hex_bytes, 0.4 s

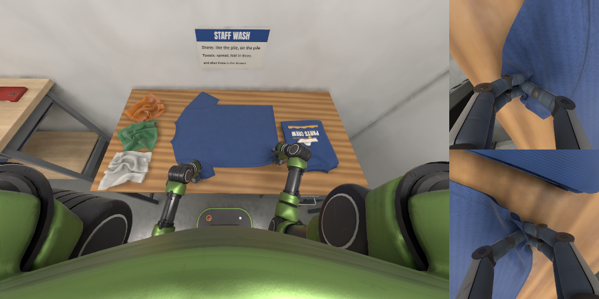R 306 826 355, 0 100 0, 41 0 -91, 0, tips 0 -7 141, 12 7 144, -12 9 144. L -154 827 252, 0 100 0, 43 0 90, 0, tips 0 4 140, 12 -7 144, -12 -7 143. Base. Head 0 63. Camera 1663, 0 89 45, 100 0 0

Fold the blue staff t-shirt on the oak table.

8017EE809800800800FFF80080E7FB8007EF7F58007EA7F2800816800800800800FFF8007D37F48008197F68008277F0800800800800800
